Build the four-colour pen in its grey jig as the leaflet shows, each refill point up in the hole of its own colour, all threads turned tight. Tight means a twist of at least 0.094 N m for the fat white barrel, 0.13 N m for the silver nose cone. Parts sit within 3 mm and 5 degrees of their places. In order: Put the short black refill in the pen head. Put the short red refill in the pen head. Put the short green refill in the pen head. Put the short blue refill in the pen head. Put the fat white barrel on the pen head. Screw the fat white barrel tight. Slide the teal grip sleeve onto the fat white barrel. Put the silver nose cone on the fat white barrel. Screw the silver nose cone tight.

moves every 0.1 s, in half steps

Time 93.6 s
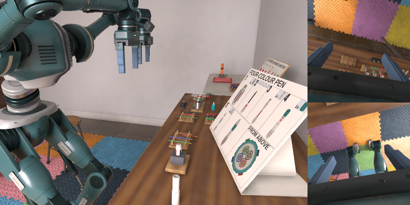C516 R479526438499600500472500404110e439476375 L487527522500600499528501596110e441467581

hold
R500494500 L500494500
R500480500e500482500 L500480500e500482500
R500464500e500464500 L500464500e500464500
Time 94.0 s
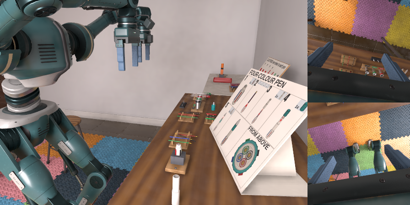C516 R479522438499600500472500404110e439475375 L487523522500600499528500596110e441465581

R500458500e500456500 L500458500e500456500
R500462500e500460500 L500460500e500458500
R500470500e502466499 L500470500e501466502
R500486500 L500486500
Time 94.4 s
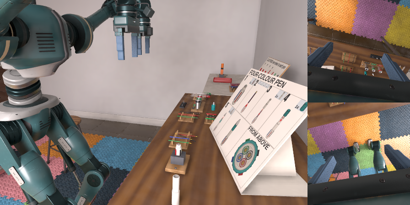C516 R479515438499600500472500404110e439466375 L487516522501600499528501596110e441456581

hold
hold
hold
hold
hold
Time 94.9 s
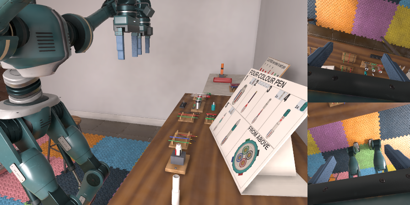C516 R479515438499600500472500404110e439465375 L487516522500600499528501596110e441456581

B502497500
B506493500
B510487499
B515481499
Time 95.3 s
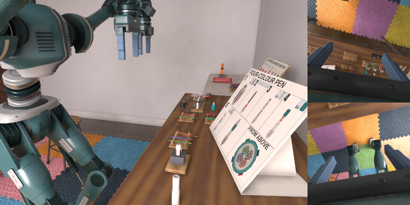C516 R480515435499600500472500404110e440465372 L489516518501600499528501596110e442456577

B519476499
B522473498
B524470498
B526467498
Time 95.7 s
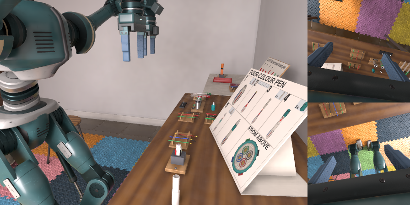C516 R486515420499600500472500404110e446465357 L495516504501600499528501596110e449456563

B527465498
B528465498
B528465498
B526466498
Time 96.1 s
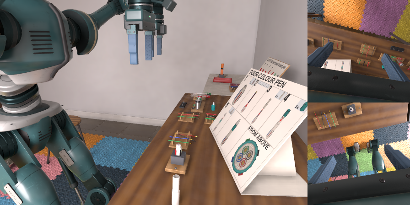C516 R493515401499600500471500404110e452465338 L503516484500600499529500596110e457456544

B524469498
B523472498
B520475499
B516479499
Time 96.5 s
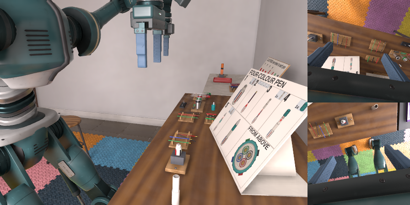C516 R499515385499600500470500404110e458465323 L509516468500600499529500596110e463456528

B512485499
B508490499
hold
hold
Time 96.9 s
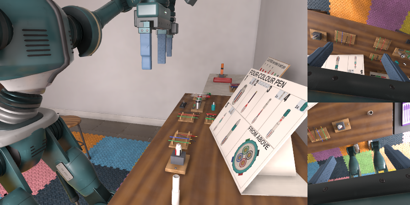C516 R501515379499600500470500405110e460465317 L511516462500600500530500595110e466456522

hold
hold
hold
hold
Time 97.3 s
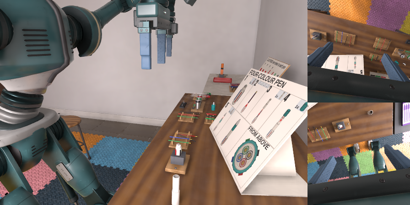C516 R501515379499600500470500405110e460465317 L511516463500600499530500595110e466456523

hold
R499512503500488500460
R498526508500474500460
R497548514500450500460
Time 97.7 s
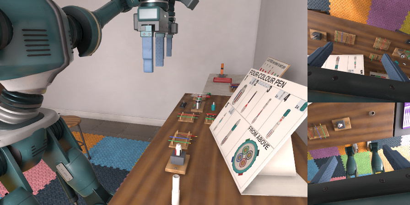C516 R501517380499600500480500402099e461467317 L511516463500600499530500595110e466456523

R496568519500430500461
R496580522500418500500
R496582522501418497500
R495576521501430497500e514538510
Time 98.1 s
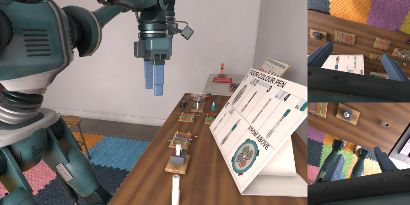C516 R500534384500600500537500407063e465478319 L511516463500600499530501595110e466456523

R495560518500448500500
R498540511500470500500
R499522506
R499508503500498500500
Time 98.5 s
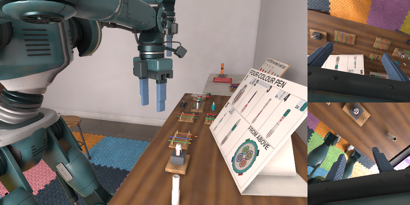C516 R499544387500600500560500420060e466482320 L511516463500600499530501595110e466456523

hold
R500500500
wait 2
L503500501
L507502500498502497500
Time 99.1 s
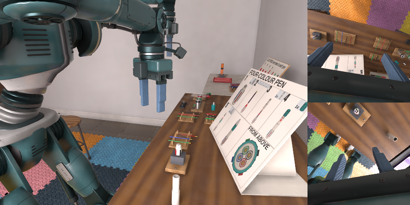C516 R499544387500600500560500420060e466483320 L512516463501600499530501595110e466456522

L513502498497504492500
L521504498495506489500e493504505
L529504500493508486500e491506508
R500500500 L536504500492510481500e491510511
